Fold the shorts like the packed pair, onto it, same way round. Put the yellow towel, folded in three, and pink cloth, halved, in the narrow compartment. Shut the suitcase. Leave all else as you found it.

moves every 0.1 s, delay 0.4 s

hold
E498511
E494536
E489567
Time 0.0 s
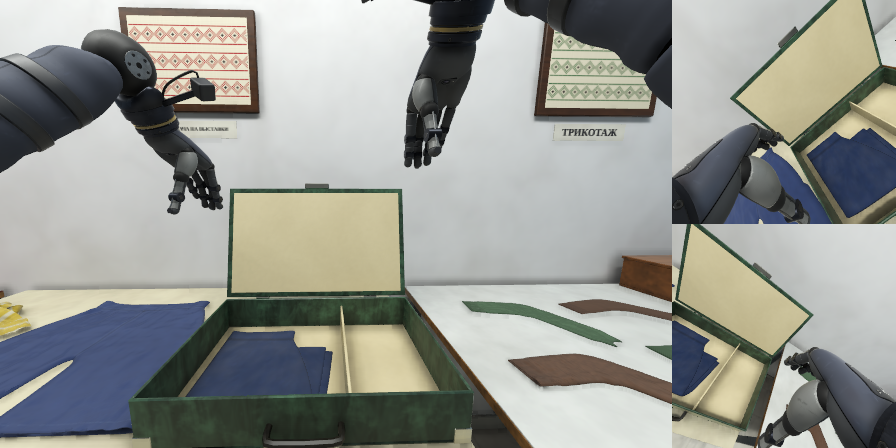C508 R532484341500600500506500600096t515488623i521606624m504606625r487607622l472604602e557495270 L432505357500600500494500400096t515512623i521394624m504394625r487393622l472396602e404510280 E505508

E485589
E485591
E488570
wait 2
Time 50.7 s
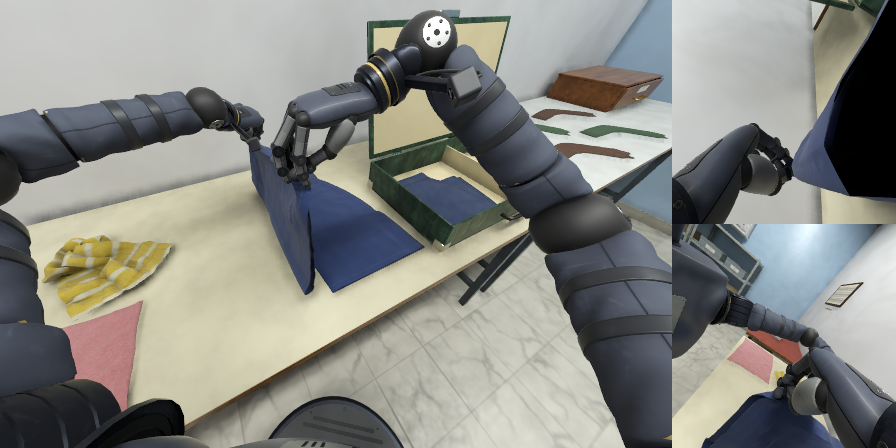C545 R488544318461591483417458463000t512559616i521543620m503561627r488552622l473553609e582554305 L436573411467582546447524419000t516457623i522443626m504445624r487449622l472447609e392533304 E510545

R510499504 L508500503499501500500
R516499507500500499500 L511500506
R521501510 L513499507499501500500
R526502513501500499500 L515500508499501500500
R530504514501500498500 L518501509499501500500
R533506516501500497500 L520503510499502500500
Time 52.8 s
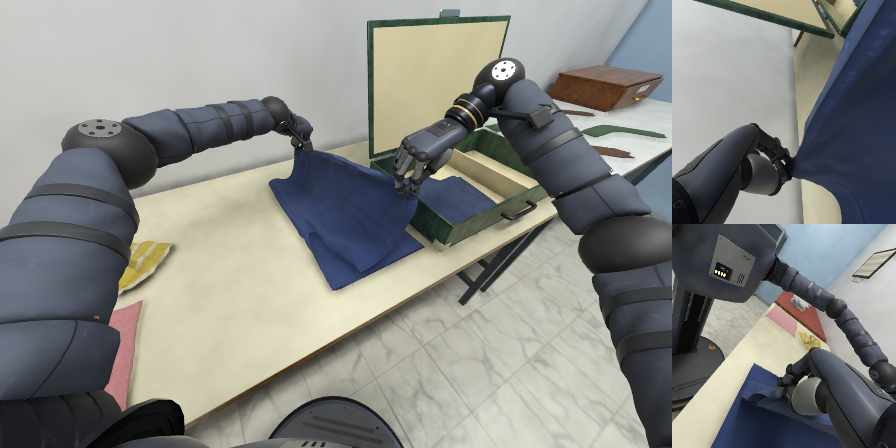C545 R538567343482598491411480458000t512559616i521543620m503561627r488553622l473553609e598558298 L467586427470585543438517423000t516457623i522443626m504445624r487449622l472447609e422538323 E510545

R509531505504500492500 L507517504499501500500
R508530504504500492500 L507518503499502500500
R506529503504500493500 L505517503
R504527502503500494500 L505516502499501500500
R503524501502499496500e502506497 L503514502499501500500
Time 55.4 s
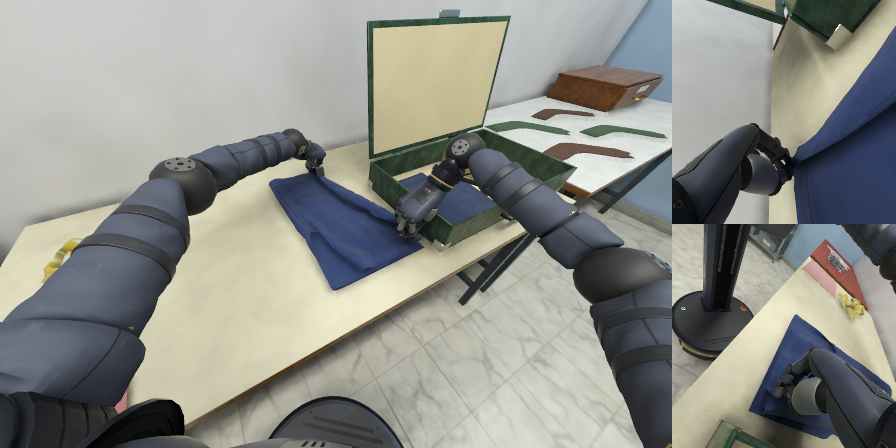C545 R550606349508600504411509456000t512559615i521543620m503561627r488551622l473553609e602570294 L476608432472588539432511427000t516457623i522443626m504445624r487449622l472447609e436553327 E510545

R484471492497501506500e499490502 L489484494
R483470490496501508500 L488483493
R481470489496501509500 L486482492
R477469488496501509500 L484481491
R474469486496501508500 L482481491t501482492i498514494m500504498e481486492
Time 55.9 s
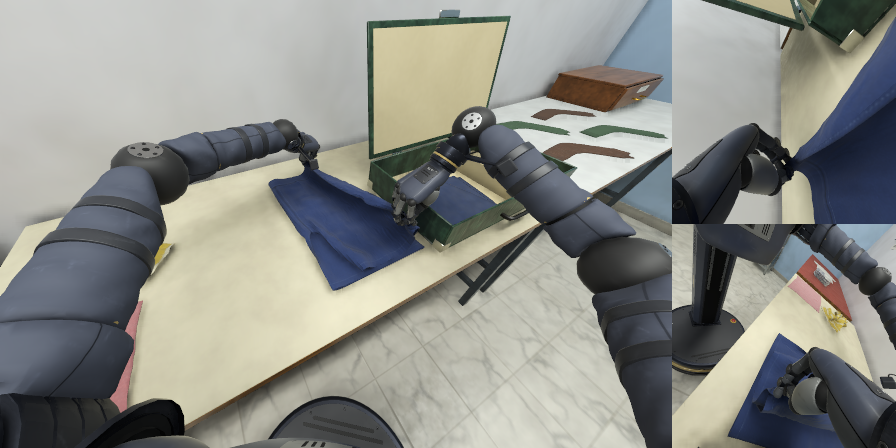C545 R543590346501600500410501457000t512559615i521543620m503561627r487551622l473553609e601565296 L471600429472587541434514426000t516457623i522443626m504445624r487449622l472447609e428547325 E510545

R473469485496501508500 L481482490
R473470485497501509500 L481482490
R472473484497501509500 L481484490t502484494i499513496m500503499
R473475485496501508500 L481486490
R473478485496500508500e492498505 L482487490i500513495
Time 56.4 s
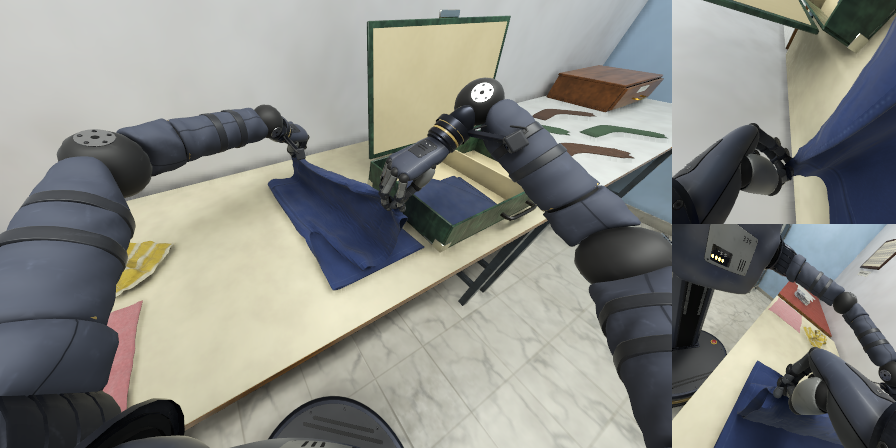C545 R531574339485599493410484459000t512559615i521543620m503561627r487551622l473553609e598562297 L463590425472587541435514426000t516457623i522443626m504445624r487449622l472447609e417541321 E510545

R474480485497500506500e493497504 L483489491501499500500t502479491i500516494m500505498r500501500l500501500
R475482486498500504500e491495505 L484491491501497499500t502480491i499515494
R475483486499500503500 L484492491501497499500t501483493i498514495
R474484486 L484492491502497499500
R474485486499501502500 L483493491502497499500
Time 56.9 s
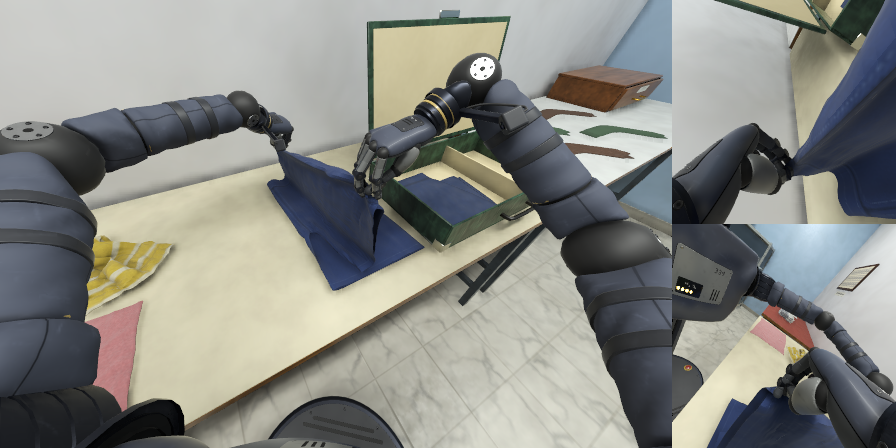C545 R517560331472595487413469462000t512559615i521543620m503561627r487552622l473553609e594561300 L454583420472587541434514426000t515457623i520443626m504445624r487449622l472447609e407537316 E510545

R475486486499500503500 L484494491501497500500
R475487486499500503500 L485494492501497500500l500501500
R475488486 L485495492502497499500
R475490485500500502500 L484496491502497499500r500501500e487498488
R476492486499500503500e489496504 L485497492502498499500
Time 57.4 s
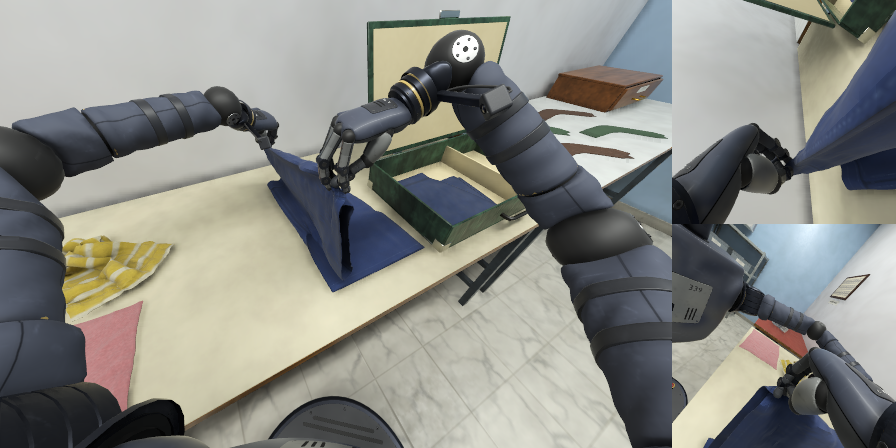C545 R501550323466593484415462463000t512559615i521543620m503561627r487552623l473553609e588558303 L444578415471586543439518423000t515457623i521443626m503446624r487450622l472448609e398535310 E510545

R486495492e495495502 L491498495501499500500t503479490i499516493m501505498
R496498497e500497500 Lt503475487i499519492m501506497
Re500501500 Lt503476489i498518493m501506498
Lt502480491i497515494m501504498
Lt501484493i497513495m500503499
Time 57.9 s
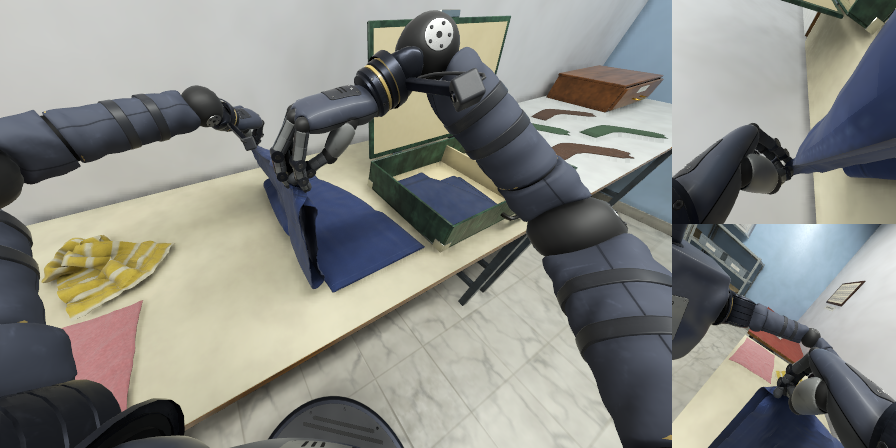C545 R487544315462591483417458464000t512559615i521543620m503561627r487552623l473553609e581556306 L436575410470585544443521421000t515457623i521443626m503446624r487451622l472449609e391534304 E510545

Lt502483493i499514495
hold
L500500500
Lm501504498
Li499515494
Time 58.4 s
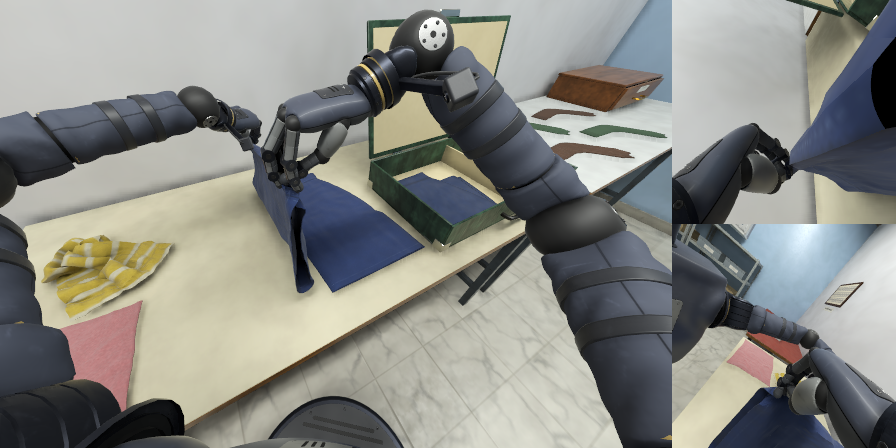C545 R486543314461591482417457464000t512559615i521543620m503561627r487552623l473553609e581555306 L435575409470585544443521420000t515456623i521443626m504446624r487451622l472449609e390534303 E510545

hold
hold
hold
hold
hold
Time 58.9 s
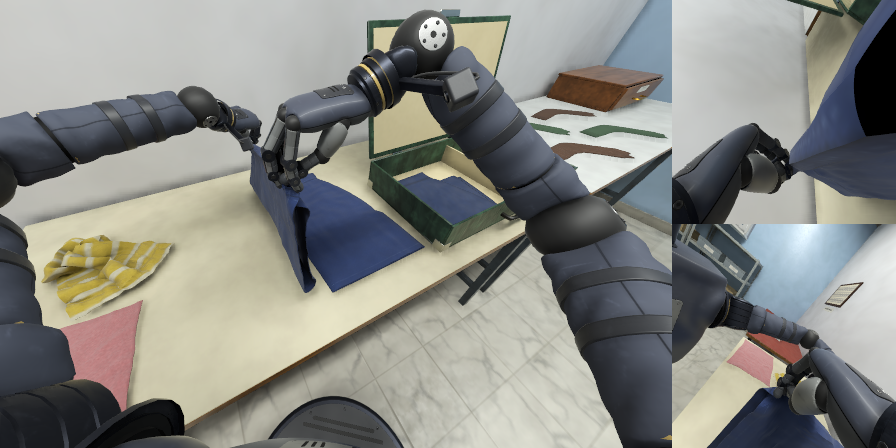C545 R486543314461590483417457464000t512559615i521543620m503561627r487552623l473553609e581555306 L435575409470585544443521420000t515456623i521443627m504446625r487451622l472449609e390534303 E510545

hold
hold
hold
hold
hold
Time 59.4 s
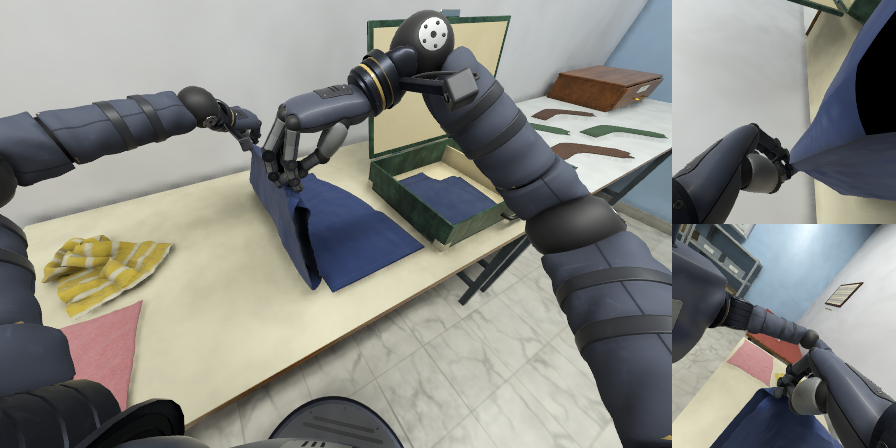C545 R486543314461590483417457464000t512559615i521543620m503561627r487552623l473553609e581555306 L435575409470585544443521420000t515456623i522443626m504446625r487451622l472449609e390534303 E510545

hold
hold
hold
hold
hold
